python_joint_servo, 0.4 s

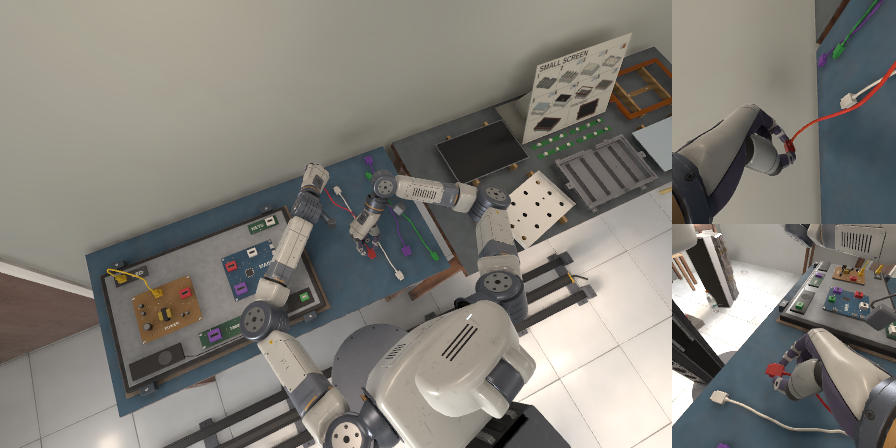R joints 47 50 -55 104 110 -83 -26, 386 -150 84, -54 6 -84, 15 99 -2, 8, tips 15 30 124, 15 63 125, 7 45 62, -10 42 56, -22 42 51. L joints 66 4 -74 68 38 -35 -14, 694 -155 109, 64 -6 -77, -21 95 -25, 7, tips 15 -31 124, 15 -62 125, 6 -45 63, -10 -43 56, -22 -41 51. Torso joints 662. Base. Camera 227 182 1166, 25 -26 -93, -64 -77 4
right.servo_j([0.828, 0.880, -0.956, 1.819, 1.923, -1.440, -0.461])
right.gripper.move(0.008)
right.move_thumb(0.015, 0.030, 0.124)
right.move_index(0.015, 0.063, 0.125)
right.move_middle(0.007, 0.045, 0.062)
right.move_ring(-0.010, 0.042, 0.056)
right.move_little(-0.022, 0.042, 0.051)
left.servo_j([1.161, 0.068, -1.292, 1.188, 0.669, -0.604, -0.240])
left.gripper.move(0.007)
left.move_thumb(0.015, -0.031, 0.124)
left.move_index(0.015, -0.062, 0.125)
left.move_middle(0.006, -0.045, 0.063)
left.move_ring(-0.010, -0.043, 0.056)
left.move_little(-0.022, -0.041, 0.051)
torso.move(0.662)
base.move(0.000, 0.000, 0.000)

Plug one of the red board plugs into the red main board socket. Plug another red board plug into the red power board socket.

right.servo_j([0.933, 0.802, -0.973, 1.906, 1.688, -1.361, -0.350])
right.gripper.move(0.000)
right.move_thumb(0.015, 0.038, 0.122)
right.move_index(0.016, 0.055, 0.123)
right.move_ring(-0.010, 0.041, 0.057)
right.move_little(-0.021, 0.042, 0.051)
left.servo_j([1.051, 0.178, -1.004, 1.478, 0.406, -0.979, 0.307])
left.gripper.move(0.000)
left.move_thumb(0.018, -0.053, 0.117)
left.move_index(0.019, -0.043, 0.118)
left.move_ring(-0.011, -0.043, 0.056)
left.move_little(-0.021, -0.041, 0.051)
